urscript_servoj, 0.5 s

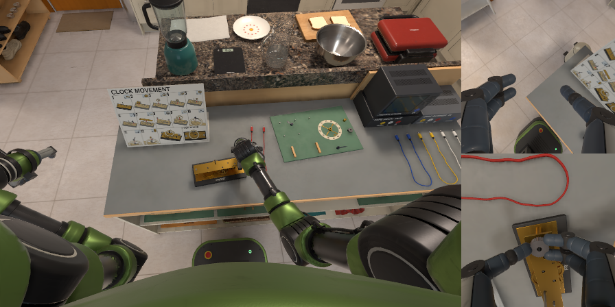R joints -21 3 79 -18 -44 -152, 516 -82 73, 0 0 -100, -100 -2 0, 14, tips 0 -16 129, 12 15 130, -12 14 130. L joints 59 3 132 49 -106 91, 389 536 414, 39 38 -84, 70 -71 0, 67, tips 0 43 145, 12 -41 147, -12 -41 147. Torso joints 817. Base. Camera 96 -3 1002, 44 -3 -90, -7 -100 0
servoj([-0.3598, 0.0468, 1.3733, -0.3129, -0.7752, -2.6470]) # right
rq_move(227) # right
set_thumb([0.000, -0.016, 0.129]) # right
set_index([0.012, 0.015, 0.130]) # right
set_middle([-0.012, 0.014, 0.130]) # right
servoj([1.0249, 0.0543, 2.3048, 0.8579, -1.8526, 1.5847]) # left
rq_move(120) # left
set_thumb([0.000, 0.043, 0.145]) # left
set_index([0.012, -0.041, 0.147]) # left
set_middle([-0.012, -0.041, 0.147]) # left
set_torso([0.817])
set_base([0.000, 0.000, 0.0000])

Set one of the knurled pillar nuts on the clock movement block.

servoj([-0.4591, 0.2084, 1.1671, -0.7079, -1.3747, -1.5033]) # right
rq_move(255) # right
set_thumb([0.000, -0.003, 0.121]) # right
set_index([0.012, 0.007, 0.126]) # right
set_middle([-0.012, 0.005, 0.125]) # right
rq_move(121) # left
set_thumb([0.000, 0.042, 0.145]) # left
set_index([0.012, -0.041, 0.146]) # left
set_middle([-0.012, -0.041, 0.146]) # left
